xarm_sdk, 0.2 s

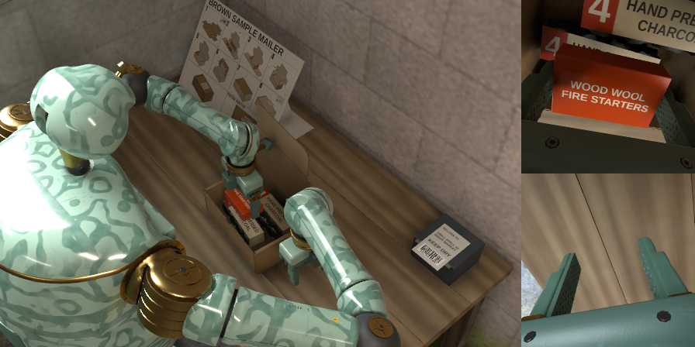R 382 -210 141, 1 0 -100, 99 -15 1, 57. L 428 52 108, 0 1 -100, -17 -99 -1, 87. Base. Camera -156 -729 1283, 42 52 -74, 75 -66 -4
right.set_servo_cartesian([381.9, -210.2, 141.2, 179.4, 0.0, 81.2])
right.set_gripper_position(437)
left.set_servo_cartesian([428.3, 52.5, 107.5, -179.4, 0.0, -9.6])
left.set_gripper_position(674)
base.move(0.0, 0.0, 0.0)

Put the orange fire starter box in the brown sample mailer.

right.set_servo_cartesian([381.9, -210.1, 141.3, 179.4, 0.0, 81.2])
left.set_servo_cartesian([428.7, 52.4, 79.0, -179.5, -0.2, -9.6])
left.set_gripper_position(598)
